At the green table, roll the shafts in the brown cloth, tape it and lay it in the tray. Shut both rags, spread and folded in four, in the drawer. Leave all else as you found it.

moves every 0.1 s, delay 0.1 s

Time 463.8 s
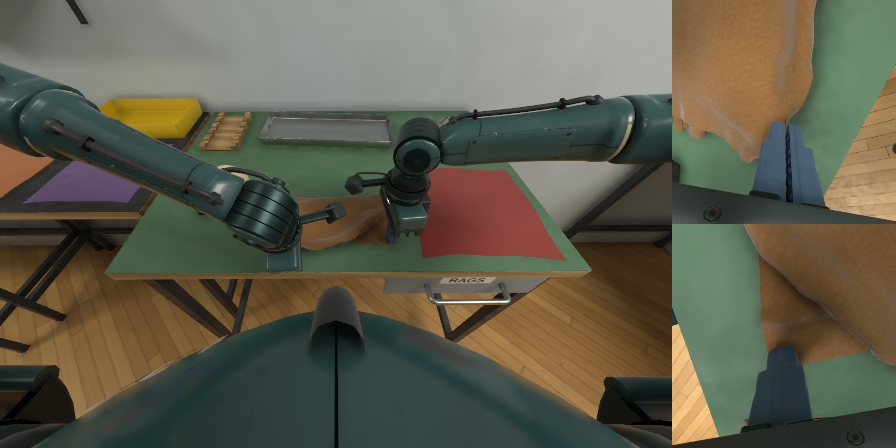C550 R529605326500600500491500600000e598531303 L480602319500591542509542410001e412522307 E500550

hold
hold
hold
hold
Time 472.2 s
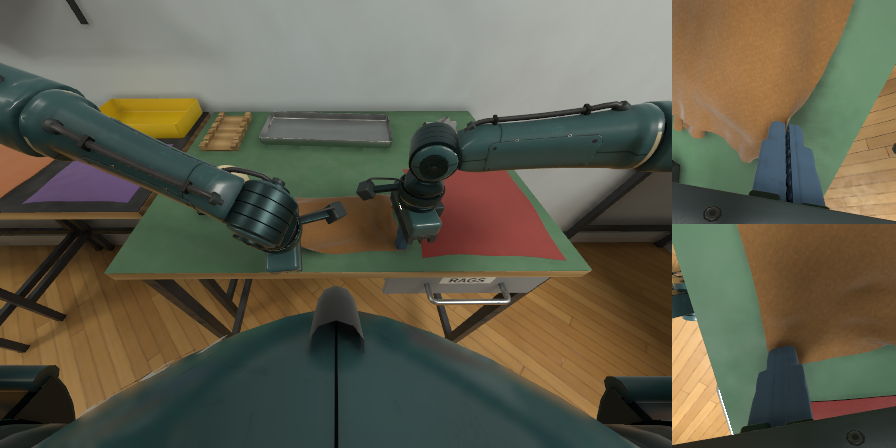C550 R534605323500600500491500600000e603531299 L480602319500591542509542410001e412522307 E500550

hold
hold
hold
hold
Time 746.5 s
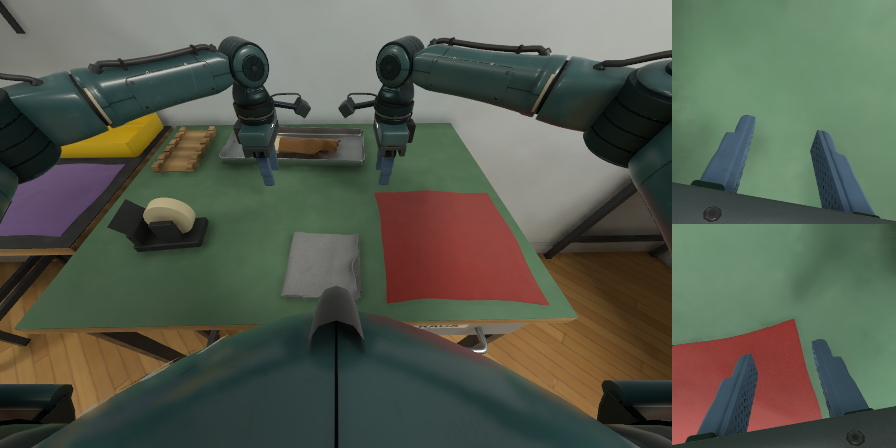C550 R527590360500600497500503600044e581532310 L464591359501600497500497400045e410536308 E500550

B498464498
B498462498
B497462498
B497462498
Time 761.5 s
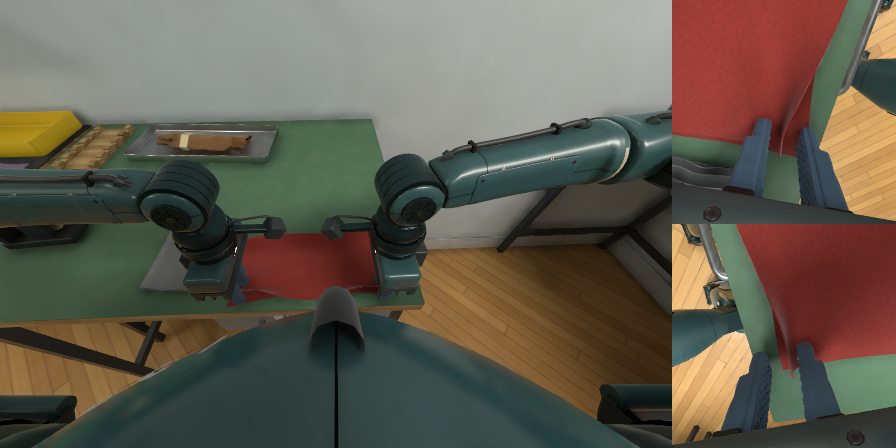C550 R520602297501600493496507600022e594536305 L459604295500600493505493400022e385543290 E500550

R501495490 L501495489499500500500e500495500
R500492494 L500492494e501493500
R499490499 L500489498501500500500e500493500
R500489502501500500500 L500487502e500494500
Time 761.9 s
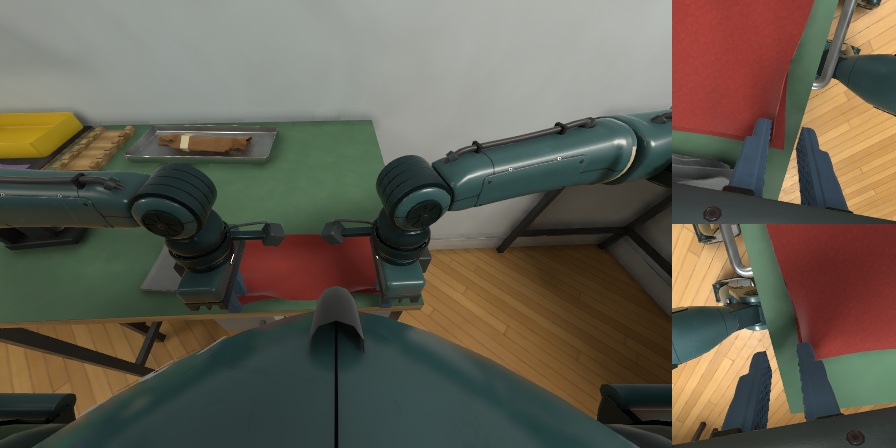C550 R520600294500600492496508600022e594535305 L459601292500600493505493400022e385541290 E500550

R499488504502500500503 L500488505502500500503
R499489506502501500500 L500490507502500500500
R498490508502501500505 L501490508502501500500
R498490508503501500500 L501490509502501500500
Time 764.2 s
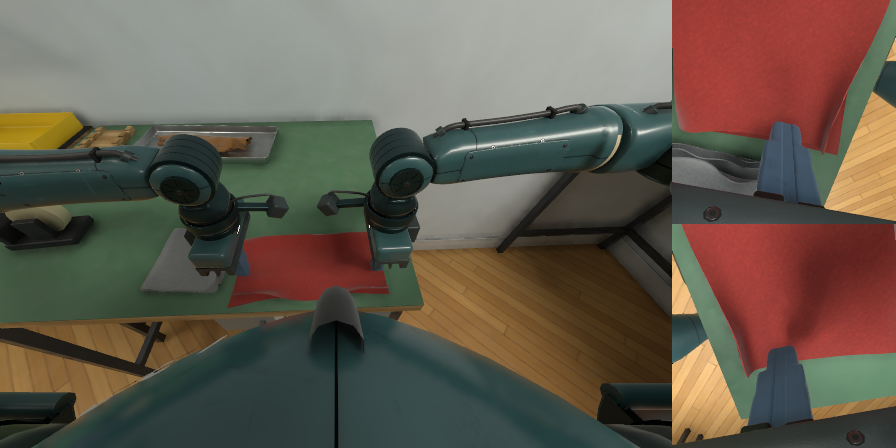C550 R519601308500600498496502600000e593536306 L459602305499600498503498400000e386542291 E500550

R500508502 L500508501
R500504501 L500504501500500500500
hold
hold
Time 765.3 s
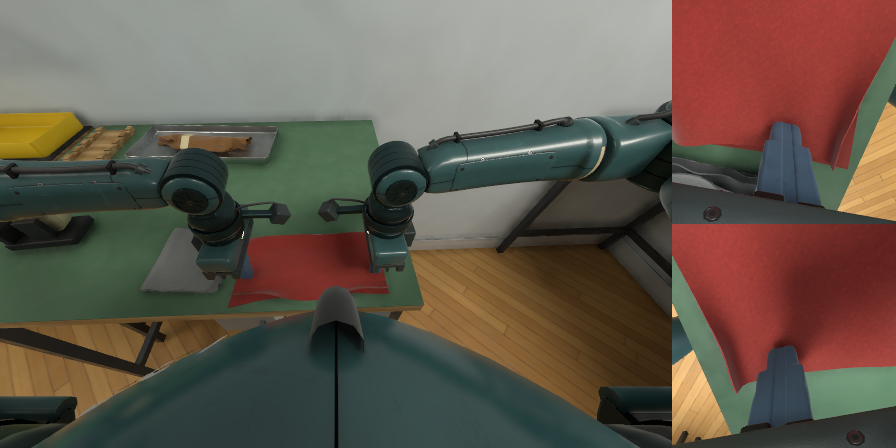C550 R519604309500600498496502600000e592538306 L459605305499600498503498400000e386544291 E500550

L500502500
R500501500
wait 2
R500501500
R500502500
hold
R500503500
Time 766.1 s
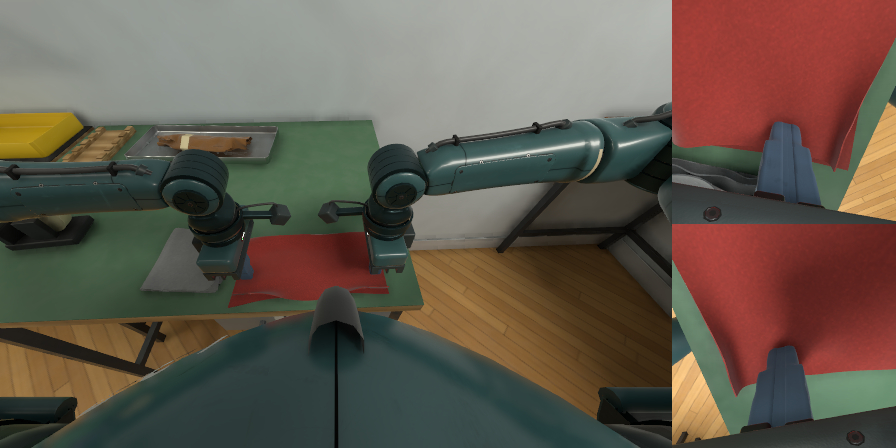C549 R519605309500600499496501600000e592538306 L459605305499600498503498400000e386544291 E500550

L500502500
R500502500
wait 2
R500502500500500500510 L500502500499500500510
R500502499500500500507 L500502499499500500507
R500502497500500500513 L500502498500499500510
R500502496 L500502496
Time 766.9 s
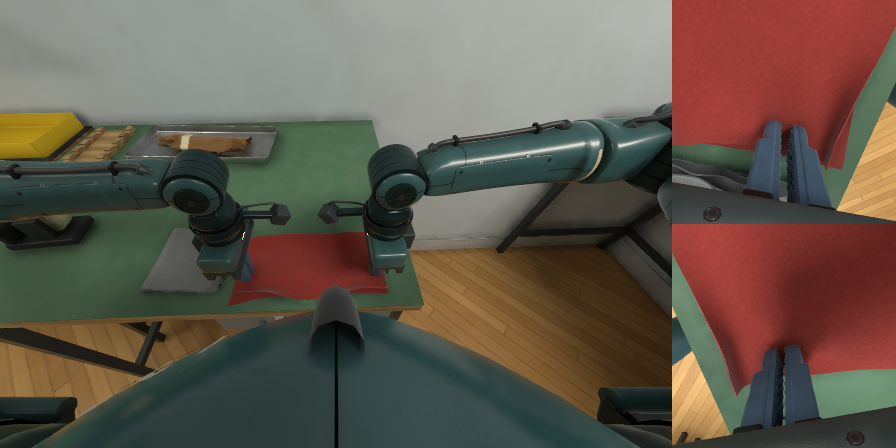C549 R519605308500600499496501600004e592538306 L459605305499600498504498400004e386544291 E500550

R500502495499500500516 L500502494500500500516
R501502495 L500502494
R501502494500500500512 L500502495500500500512
R500502493 L500502494
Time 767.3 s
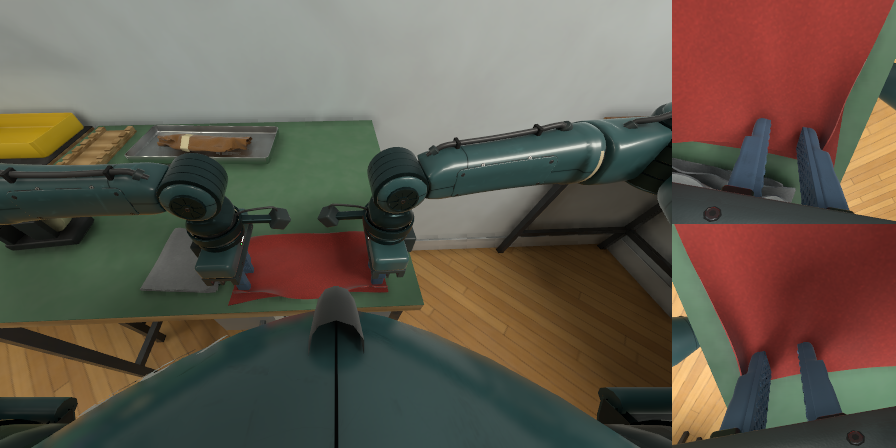C550 R519605306500600498496502600027e593538306 L459605303499600498504498400026e386544291 E500550

R500502494500500500512 L499502494499500500512
R501502494 L499502494499500500500
R501502495500500500511 L500502495500500500511
R501502494 L500502494
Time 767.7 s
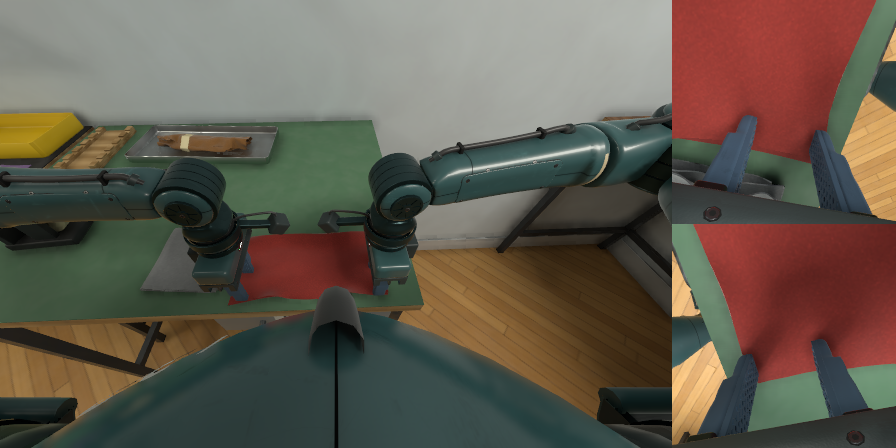C549 R519605303500600499496501600048e593539306 L459605300500600498504498400047e385544291 E500550

R500502495499500500504 L500502495499500500504
R500502496 L500502496
hold
hold
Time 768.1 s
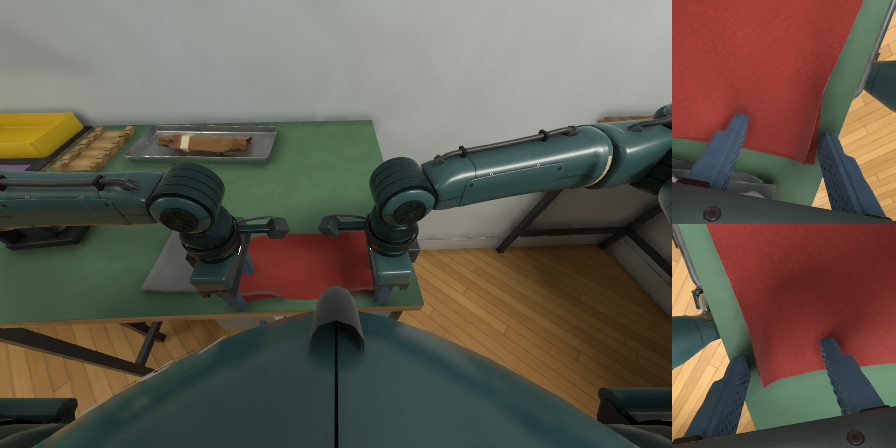C550 R519605302500600499496501600056e593539306 L459605299499600498503498400056e385545290 E500550

R500503499
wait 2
R500497499 L499497499
R500491500 L499491500
R498484502500502500500 L500483504500502500500
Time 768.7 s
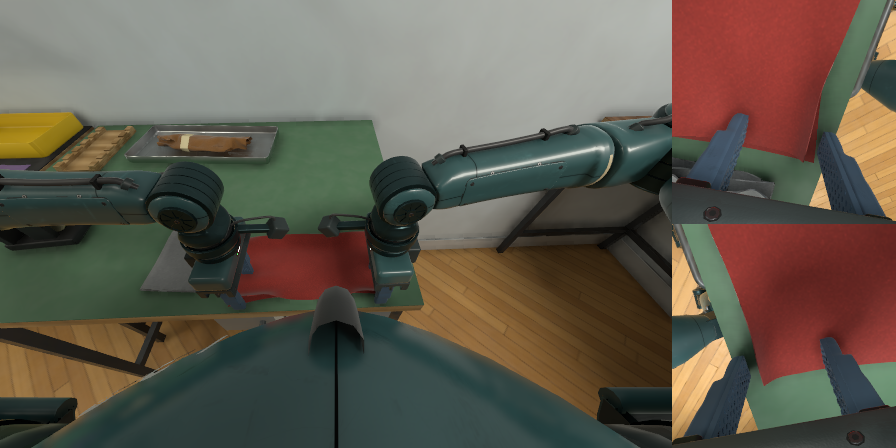C550 R519603302500600498496502600056e593538306 L459603299500600498503498400056e385544290 E500550

R495480502500504500497 L500479507500506500500
R493484501501507500500 L500484509499511499500
R492491500501511500500 L500492510499515499497
R491494500502512500500 L500495511499517499500
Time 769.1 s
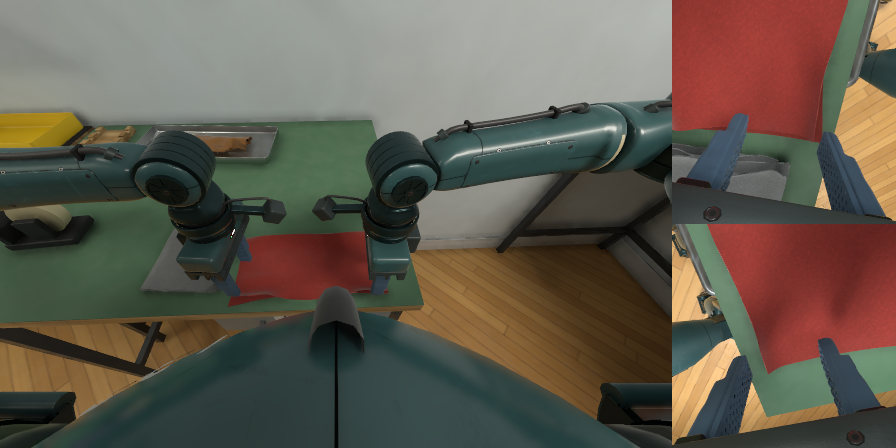C550 R516597302500600500507500600053e591534307 L459597302500600497488497401053e385541291 E500550

R491495499502512501500 L500496511499517499500
R490496499502512501500 L500496511500517499500
R490496499501512500497 L500496511500517500500
R490496499501512500500 L500496511499518500500
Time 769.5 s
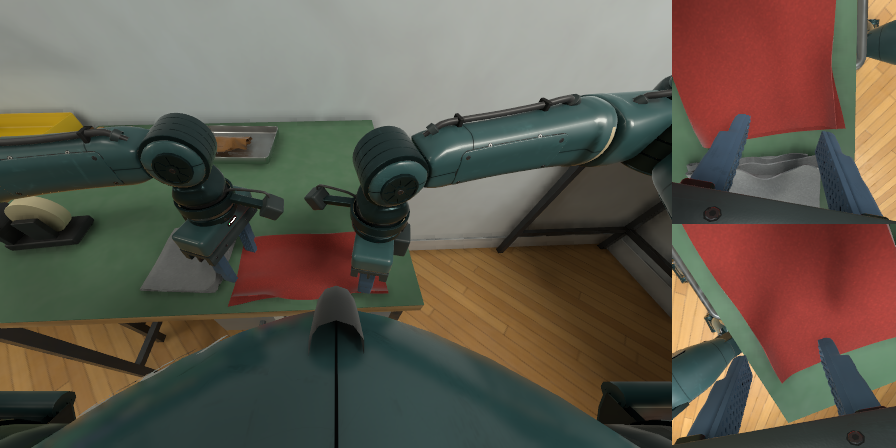C550 R512595302500600502525498597052e586533309 L459595307500600496463496407053e386540291 E500550

R490496499502513501500 L500496511499518499497
R490496499502512501500 L500496511500517499500
R490496499501512500500 L500496511500517499500
R491497499501512500500 L500497511499517499500e504495503
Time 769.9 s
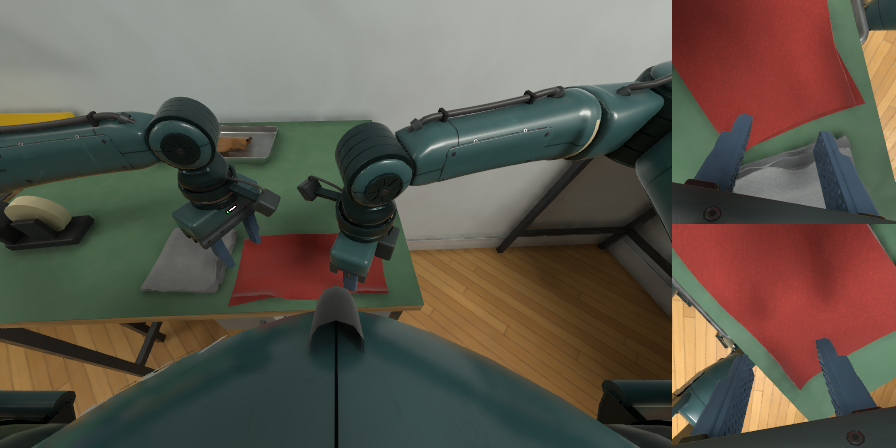C550 R508593301500600504542496591050e582532310 L459593312500600495440496420050e387540293 E500550

R490498499502513500500e487493503 L500498510499517499500
R487499499502514501497 L500500508500516499500
R483499499502515501500 L499501506500514499500
R480500498501517502500 L499501504500513499500
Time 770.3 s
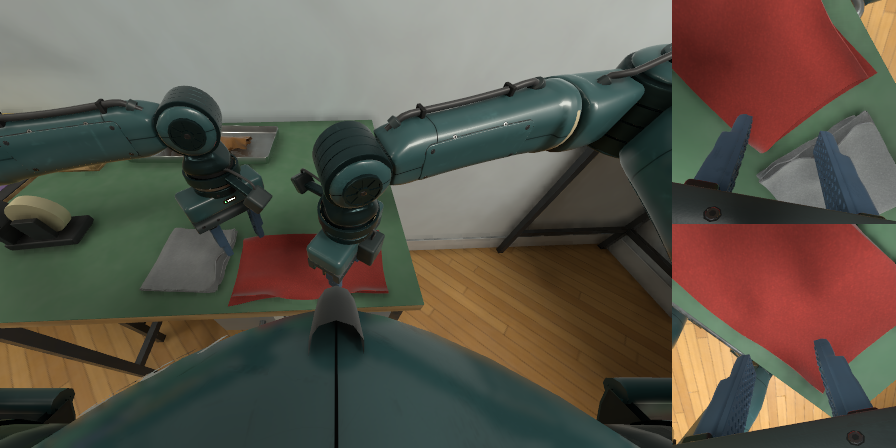C550 R502592301500600507560494580047e575529312 L459593315501600494423496437050e388539293 E500550

R479501498501517502500 L500501503500512499500
R480502498501517502500 L500501503500512499500
R480502499501517502500 L499502503500513499500
R479502499502517502500 L499502503500513499500
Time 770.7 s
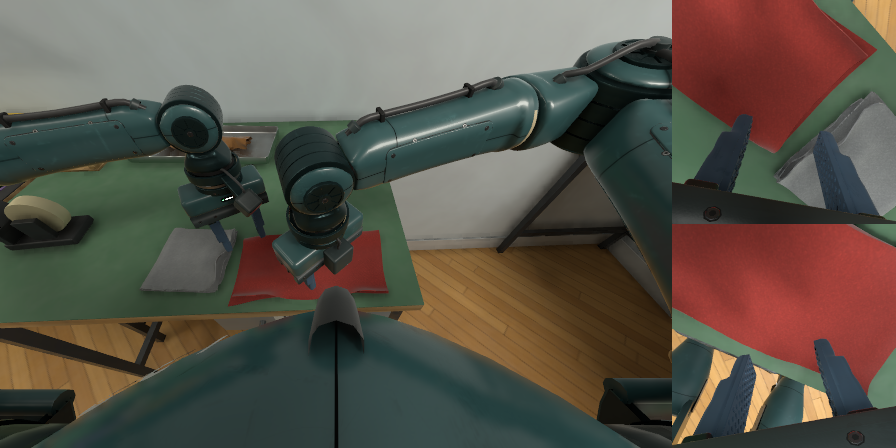C550 R493592300500600508579495561047e566530314 L459593317501600494412498453050e388540294 E500550

R479502498502517501500 L499502503500512499500
R480502498501517501500 L500502503500512499500
R480502499501517502500 L500502503500512499500
R480502499502518502500 L500502503500513499500
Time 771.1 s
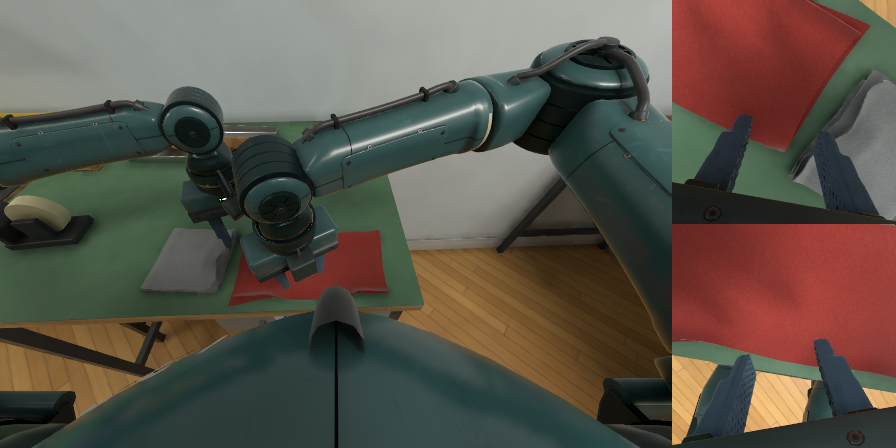C550 R484593300500599511592496539047e556530314 L459594318501600493405499470050e389541294 E500550

R480502498502518502500 L499502502500513498500
R480503498501517502500 L499503502500512498500
R479504498501516502500e478499497 L499504502500512499500
R476507499501513501500 L500506502500510499500
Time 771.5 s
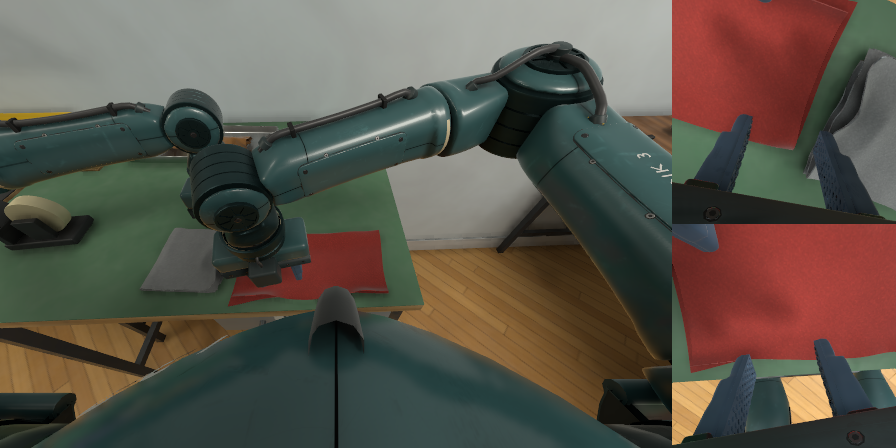C550 R475595299501599512599497513047e546530313 L458596319502600493401501488050e388542294 E500550

R473509498502509500500 L499510502500506499500
R471514498502505499500 L498514501500503499500
R471516498 L499516499500501499500
R478513499 L500514499
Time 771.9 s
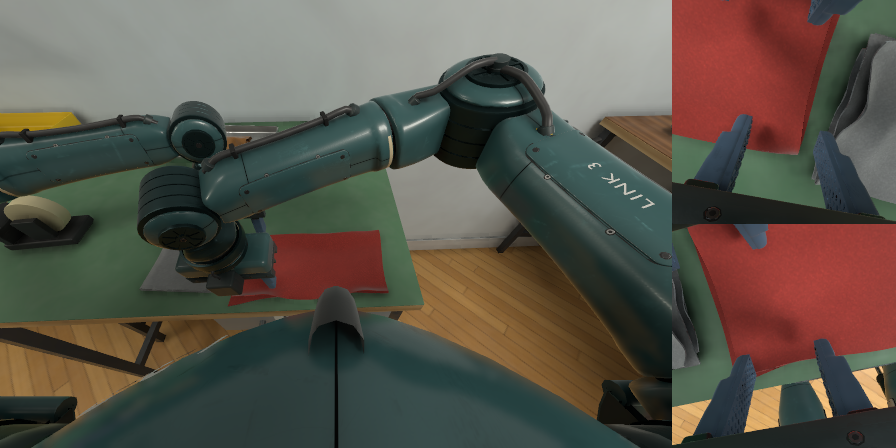C550 R463600299503599514600496504047e532533310 L458601319503600492400503495050e388544293 E500550

R486508499501500500500 L500509499
R493504499 L500504499
hold
hold
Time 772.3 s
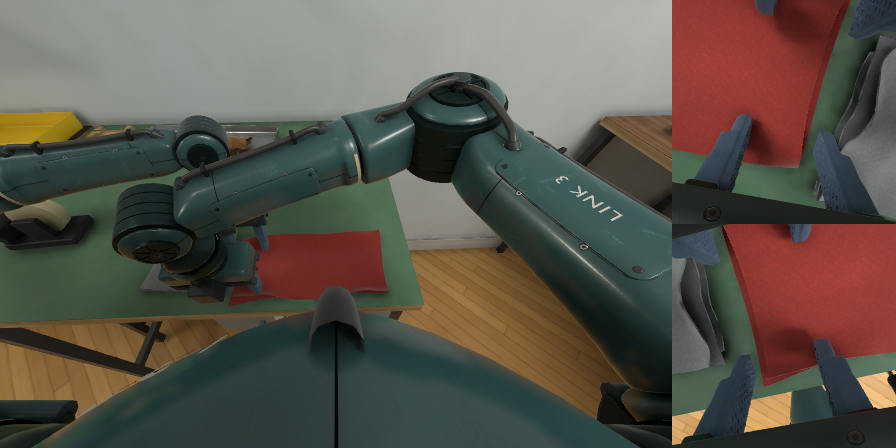C550 R459602298504599515600496504047e528535309 L458603319503600493400503495050e388545293 E500550

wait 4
R500500501 L500500501
R500501501 L500501502501500499500
R500502502 L501502503
R500502502500499500500 L501503504501500500500
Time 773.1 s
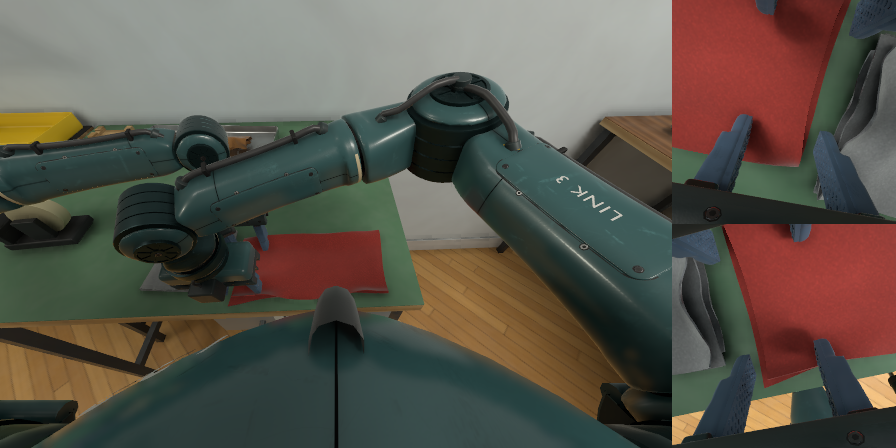C550 R459603299503599515600496504047e529535309 L458604320504600493400504495050e387546292 E500550

R501502502 L501503503501500500500
L500502502501500500500e500498500
R500501500 Le500497500
hold
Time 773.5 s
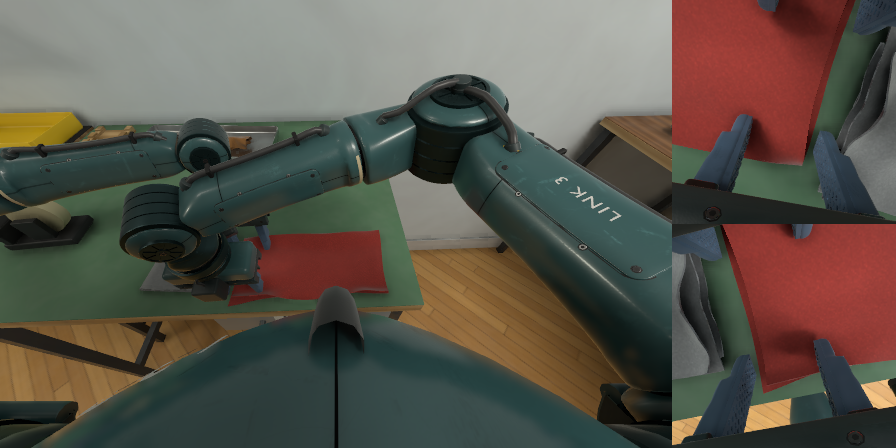C550 R459604299503599515600496505047e529535309 L458605321504600495400504495050e388546293 E500550

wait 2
R500500500
R500501500 L501501500
R500502501 L501503500
R500503501 L500504499
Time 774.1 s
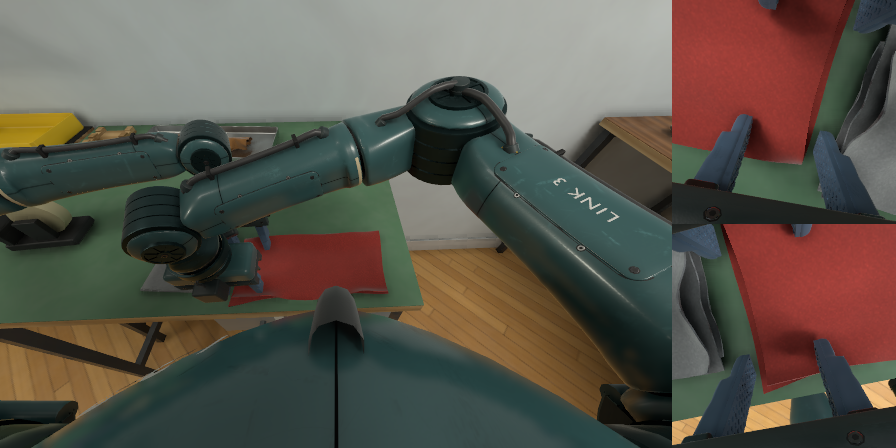C550 R459604299503599515600496505047e529536309 L458605321504600495400504495050e388546293 E500550

R500504500 L500503499
R500503500 L500503500
R500503501 L500504500
R500504501
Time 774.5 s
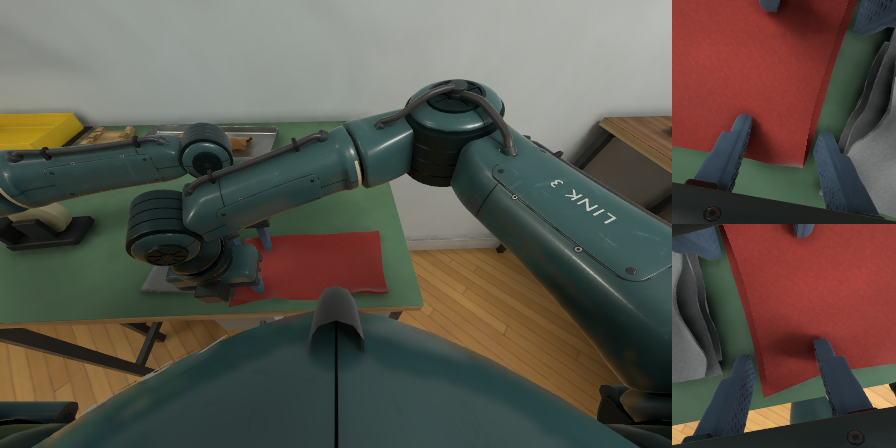C549 R459605300503599515600496505047e529536309 L458606321504600495400504495050e388546293 E500550

hold
hold
R500503501
L500503500
hold
hold
L500503500500500500500
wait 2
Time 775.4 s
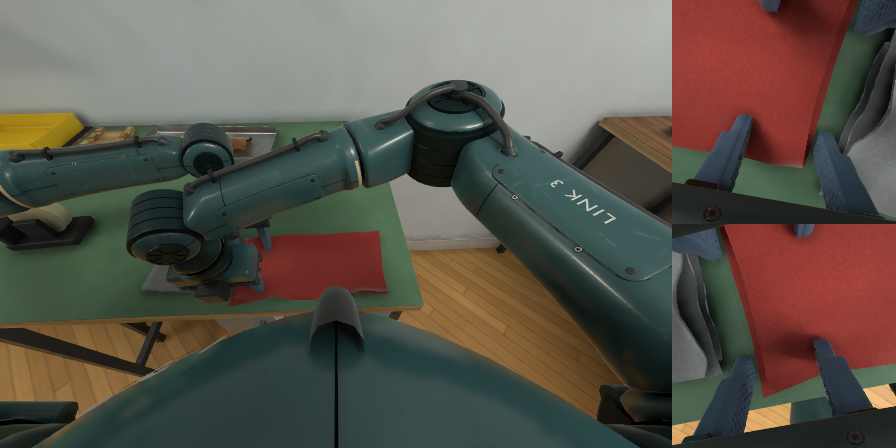C549 R459605300503599515600496505047e529536310 L458606321503600496400503494050e388546293 E500550

hold
R501502501501500500495 L501503500499500500492
R502503501 L502503500
R503503501500500500492 L503503500499501500492
R504503501 L503503499
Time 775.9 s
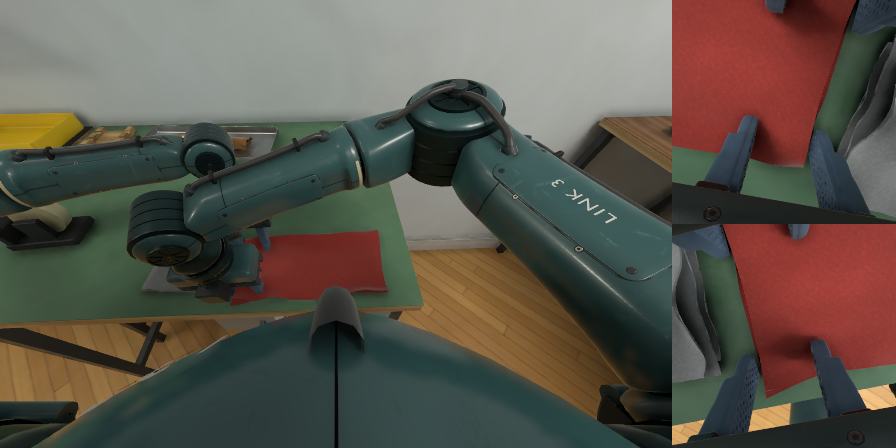C549 R460605300503599516600496505038e529536310 L459606321504600495400503494037e389546294 E500550

R504503500500500500494 L502503499500500499494
R504503501500500499500 L503503500
R504503501500500499494 L503503500499500499494
R504503501500501499500 L504504500499500499500
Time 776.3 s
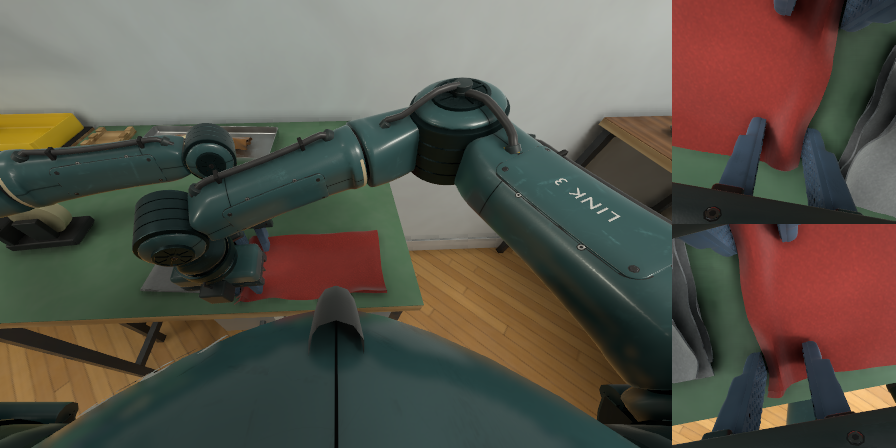C549 R461605300504599516600495505026e530536310 L461606321505600496400505495026e389547294 E500550

R504503501500501499494 L503504500500500499494
R504503501500500498500 L504503500500500498500
R504503501500500498494 L503503500499500498494
R504503501500500497500 L504503499499500498500
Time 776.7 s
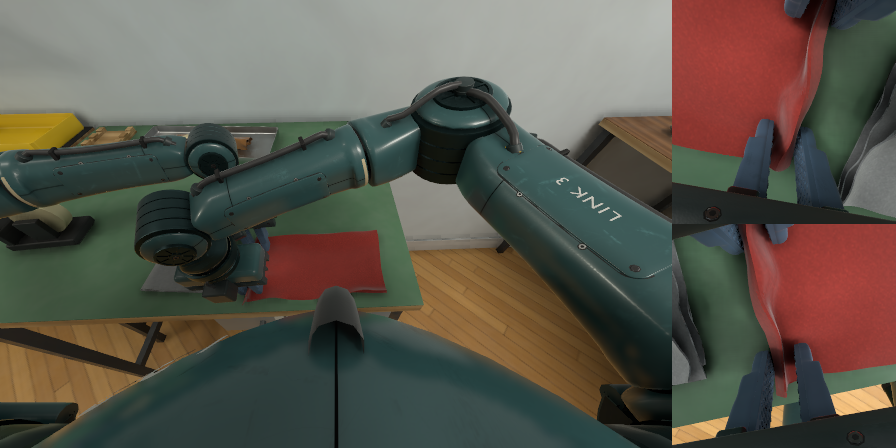C549 R463605300506599516600493505015e530536310 L462606321507600496400507495014e389547294 E500550

R505503501500500498493 L504503500500500499494
R507503501500500499493 L506503500500500499494
R507503501500500499500 L505503500
hold
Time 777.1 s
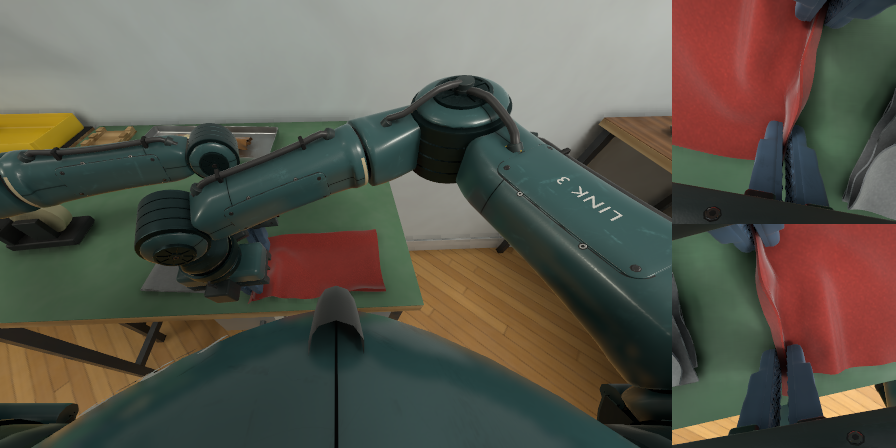C549 R465605300508598516599491505007e531536310 L464606321509600496401509495005e390547295 E500550

hold
L500504500
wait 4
R502500500 L500501500499500500500
R502497500500500501500 L500498500
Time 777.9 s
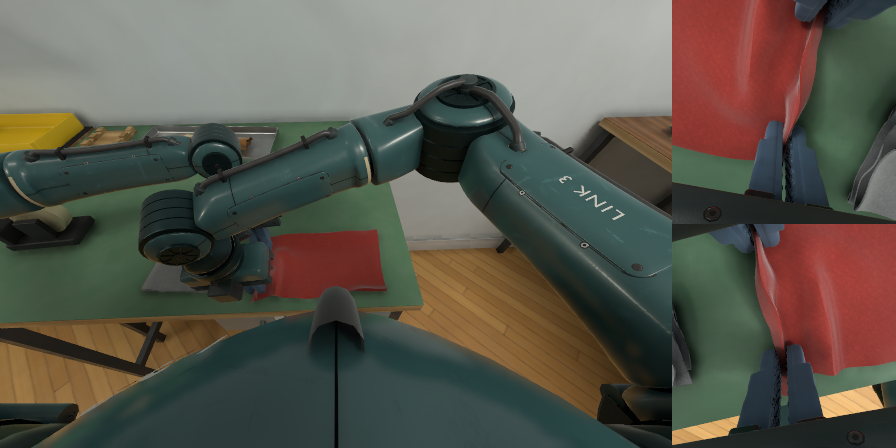C549 R465605300509598516599490505007e531535310 L464606321509599495401509495005e390547295 E500550

R503492501500501502500 L502492500499500501500
R504487501500501503500 L504487500499500502500
R508486501 L507485501499500502500
R510486501500500502490 L510486501499500502500
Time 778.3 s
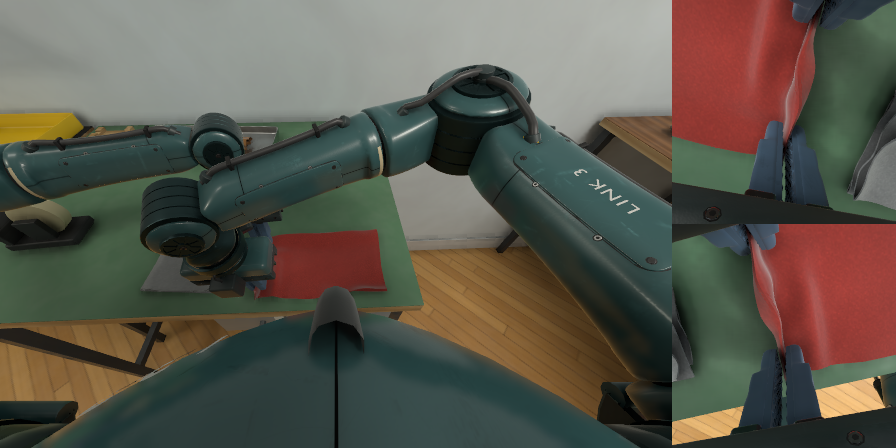C550 R467600300506599516600493504006e535533311 L466601321507600494400507495005e392545297 E500550

R511487501500500502500 L511487501
R512487501 L512487501500501502500
R512487501500500501500 L512486501
R512487502500500502500 L513487501499500502500
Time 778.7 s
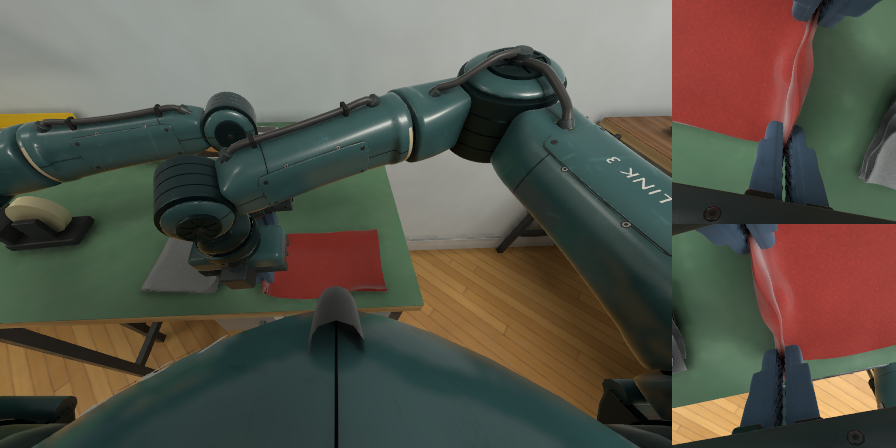C550 R472594301503599516600496504005e542530313 L471595322504600494400504495005e398543301 E500550

R512487502 L512487501
R512487501500500501500 L512487501499500501500
R512488501500500501500 L512487501500500502500
R512488501499499502500 L513487501500500502500
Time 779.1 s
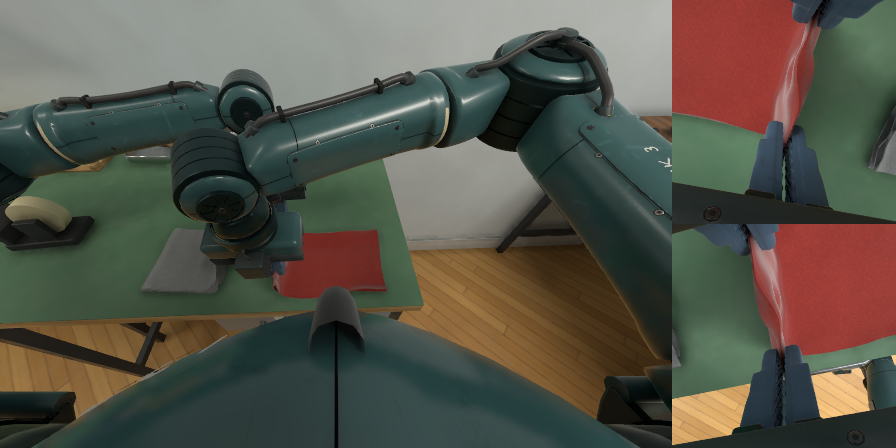C550 R478589301501599516600498504005e548527313 L476590322502600493400502495005e404540305 E500550

R512488501499499502500 L513488502
R513489502500500502500 L513489502499500502500
R513490502 L514489502
R515491502499500502500 L515490501500501502500
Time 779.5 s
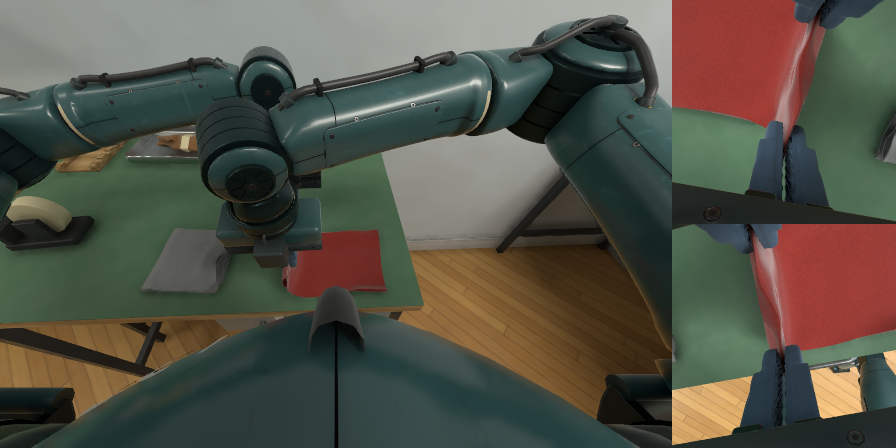C550 R483584302498599516600501505005e556526313 L482584323499600492400499495005e411537309 E500550

R515492502 L515493501500500502500
R516495502499500502500 L516496502500500502500
R516500502499500502500 L517500502500500502500
R516504502499500502500 L517504502499500502500e520495506
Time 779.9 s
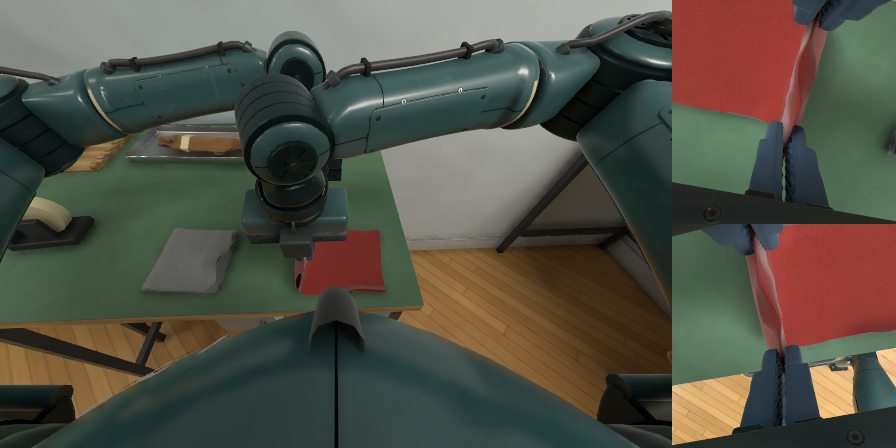C550 R490581302495599514600504505005e565526313 L489583324496600492400496495005e419535312 E500550

R515507502500499502500e520503498 L516507502499500502500e518498504
R514509502500499502500 L515509502499500502500
R514511501499500502500 L514511501
R513512501 L513512501500501501500
